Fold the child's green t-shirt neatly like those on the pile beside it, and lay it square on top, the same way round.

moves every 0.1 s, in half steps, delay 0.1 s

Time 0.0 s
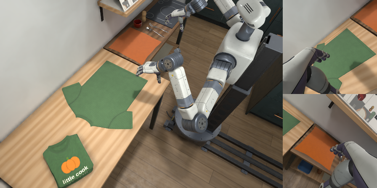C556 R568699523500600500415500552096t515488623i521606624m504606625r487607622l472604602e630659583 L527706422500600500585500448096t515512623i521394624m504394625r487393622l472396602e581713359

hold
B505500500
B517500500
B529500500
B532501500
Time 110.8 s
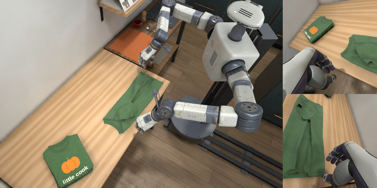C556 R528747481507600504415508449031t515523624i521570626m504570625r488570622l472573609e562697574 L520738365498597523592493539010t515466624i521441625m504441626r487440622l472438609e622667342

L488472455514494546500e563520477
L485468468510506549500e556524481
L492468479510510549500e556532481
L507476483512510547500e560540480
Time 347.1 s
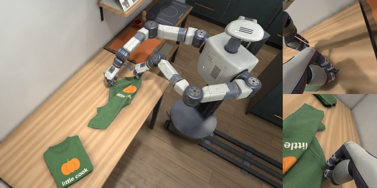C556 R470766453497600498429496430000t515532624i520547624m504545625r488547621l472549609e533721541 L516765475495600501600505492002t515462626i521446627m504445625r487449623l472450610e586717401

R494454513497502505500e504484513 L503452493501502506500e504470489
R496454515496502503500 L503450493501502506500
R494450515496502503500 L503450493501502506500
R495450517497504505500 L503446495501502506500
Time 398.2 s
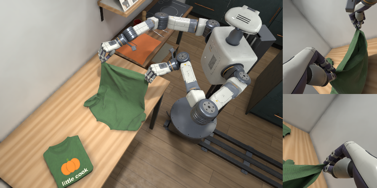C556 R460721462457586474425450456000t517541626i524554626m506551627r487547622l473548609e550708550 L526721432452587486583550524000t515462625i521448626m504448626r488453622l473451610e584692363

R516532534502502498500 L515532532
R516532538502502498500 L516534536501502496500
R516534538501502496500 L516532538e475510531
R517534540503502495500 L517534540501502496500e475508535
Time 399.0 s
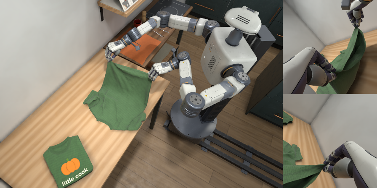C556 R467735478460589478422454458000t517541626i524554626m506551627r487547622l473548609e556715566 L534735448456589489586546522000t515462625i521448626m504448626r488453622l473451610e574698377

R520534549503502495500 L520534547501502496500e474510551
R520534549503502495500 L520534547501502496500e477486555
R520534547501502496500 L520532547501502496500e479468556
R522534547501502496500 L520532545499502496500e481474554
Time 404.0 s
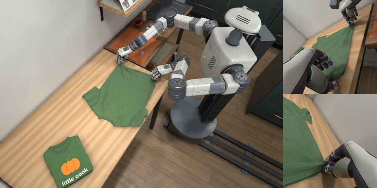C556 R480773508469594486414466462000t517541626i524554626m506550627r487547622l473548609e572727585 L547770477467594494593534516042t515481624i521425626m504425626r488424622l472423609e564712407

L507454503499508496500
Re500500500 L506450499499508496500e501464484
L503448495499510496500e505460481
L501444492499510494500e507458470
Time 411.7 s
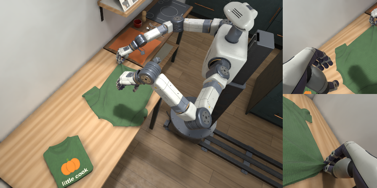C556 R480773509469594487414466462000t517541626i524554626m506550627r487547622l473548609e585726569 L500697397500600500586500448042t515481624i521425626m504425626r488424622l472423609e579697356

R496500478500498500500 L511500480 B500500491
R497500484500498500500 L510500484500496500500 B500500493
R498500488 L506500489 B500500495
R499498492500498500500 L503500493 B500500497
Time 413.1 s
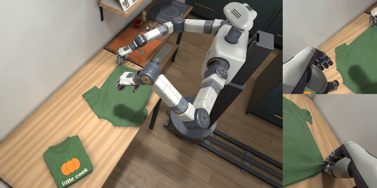C556 R480773509469594487414466463000t517541626i524554626m506550627r487547622l473548609e586728568 L500700397500600500585500448042t515481624i521425626m504425626r488424622l472423609e578702356

Re499516506 L500532500e500534500
R500500500e499514504 L500528500e500530500
Re498510502 L500522500e500522500
hold
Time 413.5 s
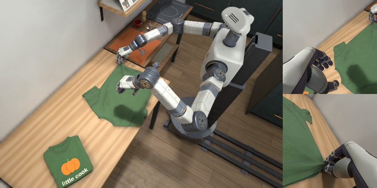C556 R480773509469594487414466463000t517541626i524554626m506550627r487547622l473548609e585731569 L500706397500600500585500448042t515481624i521425626m504425626r488424622l472423609e578708356

hold
hold
hold
hold
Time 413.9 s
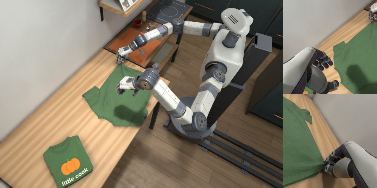C556 R480773509469594487414466463000t517541626i524554626m506550627r487547622l473548609e585731569 L500707397500600500585500448042t515481624i521425626m504425626r488424622l472423609e578708356

L485508507498500500500t500501500i500499500m500499500r500499500l500499500
L472514515496502503500
L463518520496504503500
L457520521496504503500l500499500
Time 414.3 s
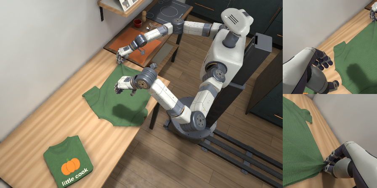C556 R480773509469594487414466463000t517541626i524554626m506550627r487547622l473548609e585731569 L496709398499600499585500447043t515482624i521424626m504424626r488424622l472422609e577708357

L453522522495502505500
L449524525495502505500
L446528527495504505500
L442530530493506505500
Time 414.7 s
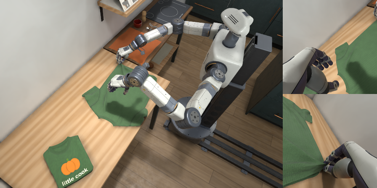C556 R480773509469594487414466463000t517541626i524554626m506550627r487547622l473548609e585731569 L485714404496600495583501445043t515482624i521424626m504424626r488423622l472421609e570707362

L439532533493504505500
L439534533493504505500e466492530
L437536533493504507500
L437536533493506507500
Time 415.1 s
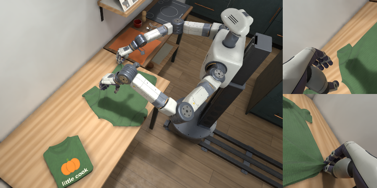C556 R480773509469594487414466463000t517541626i524554626m506550627r487547622l473548609e585731569 L474720410493599490582500442043t515482624i521424626m504424626r488423622l472421609e564706367

L437542535493506507500
L437546535491504508500
L437548533491504508500
L439548533493506505500
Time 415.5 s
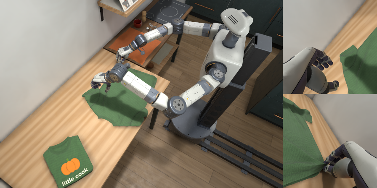C556 R480773509469594487414466463000t517541626i524554626m506550627r487547622l473548609e585731569 L459730417487598485579501439043t515482624i521424626m504424626r488423622l472421609e554707378

L442552532493506505500
L445554534493504507500
L446554531491504508500e473512545
L450554531493504507500e469512548
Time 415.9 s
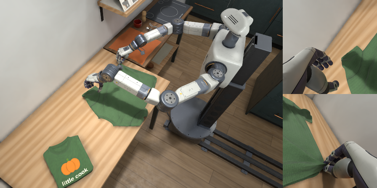C556 R480773509469594487414466463000t517541626i524554626m506550627r487547622l473548609e585731569 L447741424483596480577500436043t515482624i521424626m504424626r488423622l472421609e547710388

L454550528493504507500e471510547
L458552525493504505500
L460548525495504505500
L464548524495504505500
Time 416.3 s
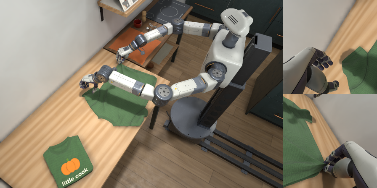C556 R480773509469594487414466463000t517541626i524554626m506550627r487547622l473548609e585731569 L439750429479595476575500434043t515482624i521424626m504424626r488423622l472421609e543712396

L467542522495504505500
L471540519495504505500
L472534517495504505500
L476530514
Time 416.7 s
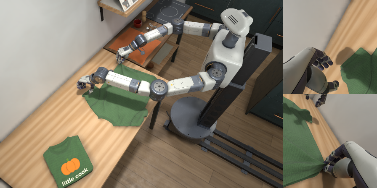C556 R480773509469594487414466463000t517541626i524554626m506550627r487547622l473548609e585731569 L431760434475593473573500432043t515482624i521424626m504424626r488423622l472421609e538716409

L485518509
hold
hold
hold
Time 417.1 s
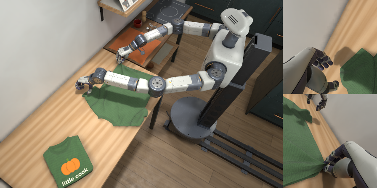C556 R480773509469594487414466463000t517541626i524554626m506550627r487547622l473548609e585731569 L429762435475593473573500432043t515482624i521424626m504424626r488423622l472421609e537717413

hold
L498510500498500500500
L496520501
L494530503
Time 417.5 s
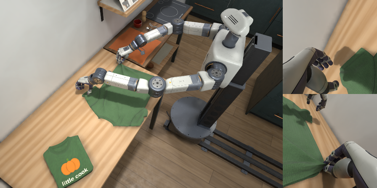C556 R480773509469594487414466463000t517541626i524554626m506550627r487547622l473548609e585731569 L429763435474593472573500432043t515482624i521424626m504424626r488423622l472421609e537718413

L494534503
L494536501
L494536501
L494532501
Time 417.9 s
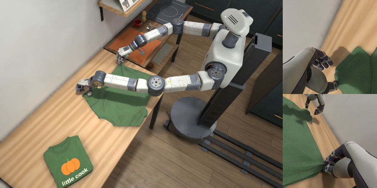C556 R480773509469594487414466463000t517541626i524554626m506550627r487547622l473548609e585731569 L428771435475593472573499432043t515482624i521424626m504424626r488423622l472421609e536721419

L494524501
L496514501
hold
hold
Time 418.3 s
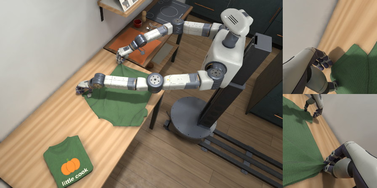C556 R480773509469594487414466463000t517541626i524554626m506550627r487547622l473548609e585731569 L427774435475593472573500432043t515482624i521424626m504424626r488423622l472421609e536722424

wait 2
L500504500
L500510500
L500512500
L500512500
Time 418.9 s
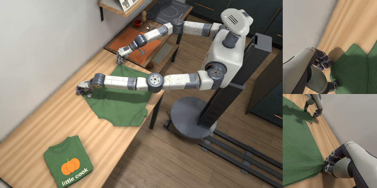C556 R480773509469594487414466463000t517541626i524554626m506550627r487547622l473548609e585731569 L427776435475593472573500432043t515482624i521424626m504424626r488423622l472421609e536723425

L500512500
L500510498
hold
hold
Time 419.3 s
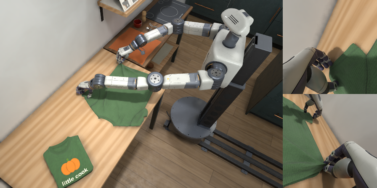C556 R480773509469594487414466463000t517541626i524554626m506550627r487547622l473548609e585731569 L427776435474593473573501432043t515482624i521425625m504424626r488423622l472421609e536723426

hold
hold
Li501498500
hold
Li501497501
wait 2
Lt500495500i500504500m500505500r500506500l500506500
Li500505500
Li500505500m500505500r500506500l500505500
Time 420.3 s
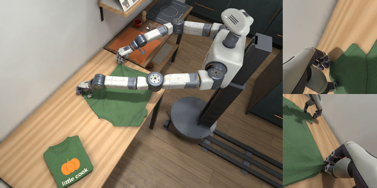C556 R480773509469594487414466463000t517541626i524554626m506550627r487547622l473548609e585731569 L427776435474593473573501431039t515480624i521425625m504426626r488427622l472424609e536723427

Lt500496500i500505500m500506500r500506500l500505500
Lt500496500i500506500r500506500l500505500
Lt500496500m500506500r500506500l500505500
L501512496498500498500t500496500i501507500m500506500r500506500l500505500
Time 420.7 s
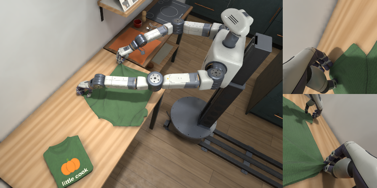C556 R480773509469594487414466463000t517541626i524554626m506550627r487547622l473548609e585731569 L427776436474593473573501431030t515475624i520428626m504433626r488434622l472431609e536723427

Lt500496500i501508499m500506500r500506500l500505500
L503510495t500496500i501508499m500506500r500506500l500505500
Lt500495500i500509499m500506500r500506500l500505500
Lt500495500m500506500r500506500l500505500
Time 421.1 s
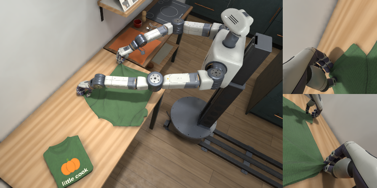C556 R480773509469594487414466463000t517541626i524554626m506550627r487547622l473548609e585731569 L427776436473592473573501431021t515471624i521432626m504439626r488441622l472436609e536723426

Lt500495500i500506500m500506500r500506499l500505500
Lt500495500i501507500m500506500r500506499l500505500
L501512494t500495500m500506500r500506500l500505500
L501512494t499495500i501509499m500506499l500505500
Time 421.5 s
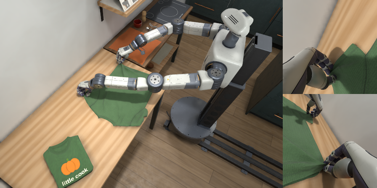C556 R480773509469594487414466463000t517541626i524554626m506550627r487547622l473548609e585731569 L427776436473592473573501431010t516466625i520436626m504447626r488448621l472443609e536723425

Lt499494500i500510499m500505499r500503500l501505500
Lt500493500i500509499l501505500
L503512493t500492499i500509499
L503510493t500493499i500510498
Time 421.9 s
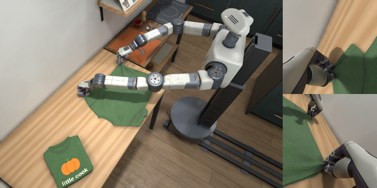C556 R480773509469594487414466463000t517541626i524554626m506550627r487547622l473548609e585731569 L427775436473592473573501431001t515463626i521443627m504450627r487453622l473450609e536723425

Lt500495498
Lt501483494i499511496m500507497
Lt503472489i498515494m501510495
L501510496t504464483i498519491m501512493
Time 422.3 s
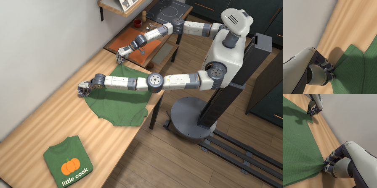C556 R480773509469594487414466463000t517541626i524554626m506550627r487547622l473548609e585731569 L427775436474592473573501431000t515462626i522447626m504450627r487453622l473451609e536723424

Lm502511494
L499510496
hold
hold
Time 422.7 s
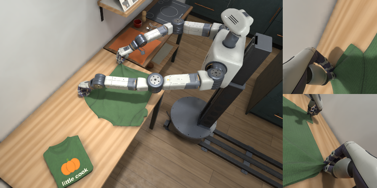C556 R480773509469594487414466463000t517541626i524554626m506550627r487547622l473548609e585731569 L427776435474592472573500431000t516461626i520447626m508449627r487453622l473451609e536723425

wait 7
L500508498
hold
L500510498
hold
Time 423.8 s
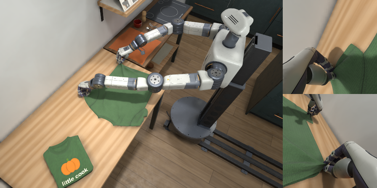C556 R480773509469594487414466463000t517541626i524554626m506550627r487547622l473548609e585731569 L427776435474592472573500431000t516461626i520447626m508449627r487453622l473451609e536723425

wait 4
R500500500 L502500498
R500496500 L503492495
R500492498 L505484493502500500500
R504488497 L505476495t502472489i499515494m497510495
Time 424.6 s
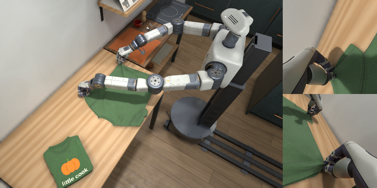C556 R480773509469594487414466463000t517541626i524554626m506550627r487547622l473548609e586731569 L427775435474593472573500431000t516461626i520447626m508449627r487453622l473451609e536723421

R506488497500502500500 L510472496t500481493i500511496m496508496
R506490499 L512472496502498502500
R506490497 L515474491504498501500
R508488497500502500500 L517472491504498499500i499511496
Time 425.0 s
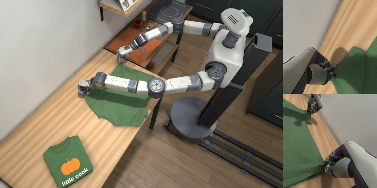C556 R481770508469594487413466463000t517541626i524554626m506550627r487547622l473548609e586730570 L429769434474593474573501432000t515461626i521446626m503450627r487453622l473451609e538722410

R510488496 L519470491504498499500
R512488496500502498500 L523468490506498501500
R511486494500502498500 L526470487506498501500
R513486492500504500500 L530470485506498501500
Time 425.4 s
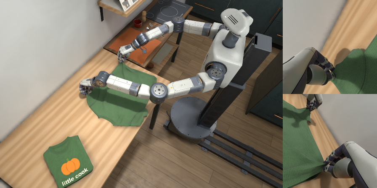C556 R483768507469594487413466465000t517541626i524554626m506550627r487547622l473548609e586728571 L434763432474594477574504433000t515461625i521446627m503450627r487453622l473451609e541720400

R515488491500504500500 L532470485508496501500
R517490491500504500500 L536472482508496501500
R519490491500504498500 L539476481510496500500
R520490488500506498500 L543478479510496500500e533490442
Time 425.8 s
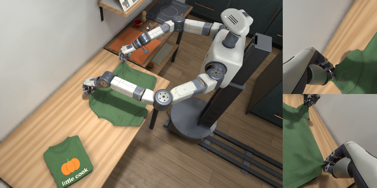C556 R486765506469594488412466467000t517541626i524554626m506550627r487547622l473548609e587728573 L440757429473594481576508435000t515461625i521446627m503450627r487453622l473451609e546719388

R520492488502506498500 L545480478510496500500e535490443
R522494488502504500500 L547482478510496500500e539494445
R522496488500504500500 L549488476510496500500e545498444
R524498488500506498500 L551492475512496502500
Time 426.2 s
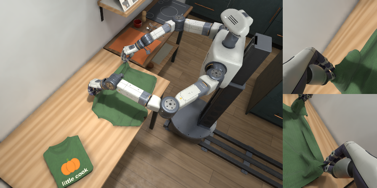C556 R491763503469594490410467470000t517541626i524554626m506550627r487547622l473548609e587728574 L450753424473595487578513438000t515461625i521446627m503450627r487453622l473451609e554717376

R524500488500506498500 L551496475512494502500
R522500488500506498500 L551500475512494500500
R522502488500506500500 L549504476510496500500
R522502488502506500500 L547506478510496500500
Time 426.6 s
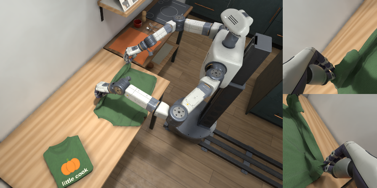C556 R496763501469595491409468474000t517541626i524554626m506550627r487547622l473548609e588729574 L460753419473596494580519443000t515461625i521446627m503450627r487453622l473451609e564717366

R522504488 L547512478510496500500
R521506490500504498500 L545514478510496500500
R519510491500506498500 L541518479510496500500
R517510491 L537520482510496500500
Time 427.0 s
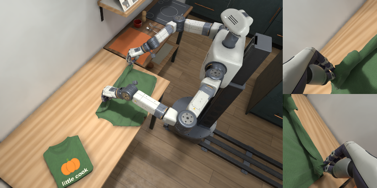C556 R500764499469595492408468477000t517541626i524554626m506550627r487547622l473548609e588730574 L470755415472596500581524447000t515461625i521446627m503450627r487453622l473451609e574717359

R515510491500504500500 L534522484508496501500
R515510493 L532524485506498501500
R513510494500504498500 L528524487506498501500
R511510494 L524526488506498501500
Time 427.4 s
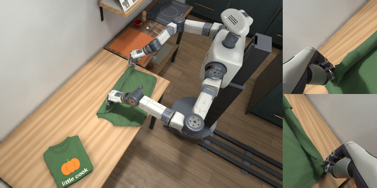C556 R503766497469595493407468480000t517541626i524554626m506550627r487547622l473548609e588731574 L476759412471596504582527450000t515461625i521446627m503450627r487453622l473451609e580716355

R509510492 L521526490504498501500
R509512494502502500500 L519526491504498499500
R508512497 L515524493504498499500
R506510497500502500500 L511524494
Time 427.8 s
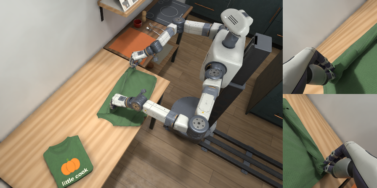C556 R505769496470595494407469481000t517541626i524554626m506550627r487547622l473548609e588733574 L481765410471595507583529452000t515461625i521446627m503450627r487453622l473451609e585715353

R504510497 L509522494502500500500
R504508497 L507520495
R504508499 L508518497502498502500
R502506500 L506516499
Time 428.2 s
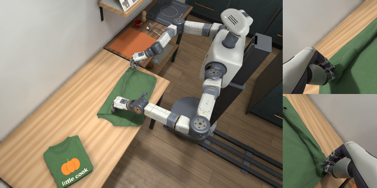C556 R506770495470595494407469482000t517541626i524554626m506550627r487547622l473548609e588734574 L483769409471595508583530453000t515461625i521446627m503450627r487453622l473451609e586715352

L502510500
R500502500
hold
hold
